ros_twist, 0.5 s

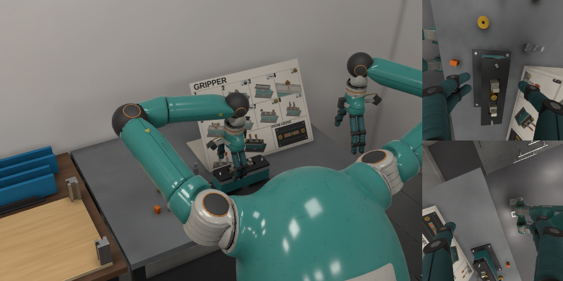R 337 -313 188, -1 0 -100, -98 18 1, 126, tips 0 -75 146, 12 74 147, -12 74 147. L 422 36 107, 13 0 -99, 98 12 13, 83, tips 0 54 146, 12 -47 147, -12 -46 147. Base. Camera -696 543 1060, 76 -30 -57, -37 -93 0

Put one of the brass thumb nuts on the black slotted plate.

right_twist: {linear: {x: 0.000, y: 0.000, z: 0.000}, angular: {x: 0.00, y: 0.00, z: 0.00}}
right_gripper: {position: 0.126}
right_thumb: {thumb_x: 0.000, thumb_y: 0.000, thumb_z: 0.000}
right_index: {index_x: 0.000, index_y: 0.000, index_z: 0.000}
right_middle: {middle_x: 0.000, middle_y: 0.000, middle_z: 0.000}
left_twist: {linear: {x: -0.026, y: 0.097, z: 0.014}, angular: {x: -0.02, y: 0.09, z: 0.48}}
left_gripper: {position: 0.052}
left_thumb: {thumb_x: 0.000, thumb_y: -0.026, thumb_z: 0.000}
left_index: {index_x: 0.000, index_y: 0.026, index_z: 0.000}
left_middle: {middle_x: 0.000, middle_y: 0.021, middle_z: 0.000}
cmd_vel: {linear: {x: 0.000, y: 0.000}, angular: {z: 0.000}}
